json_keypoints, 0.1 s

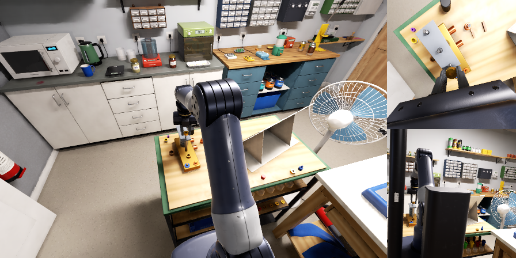R 602 19 188, 0 0 -100, -21 -98 0, 25. Base. Camera 22 133 759, 71 -19 -68, -25 -97 0
{"arm": {"points": [602.9, 19.3, 308.0, 607.1, 41.2, 188.0, 597.6, -2.4, 188.0]}, "base": [0.0, 0.0, 0.000]}

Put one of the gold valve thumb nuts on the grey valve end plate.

{"arm": {"points": [607.3, 22.3, 301.3, 608.7, 32.1, 181.3, 604.7, 12.5, 181.3]}, "base": [0.1, -0.1, 0.000]}
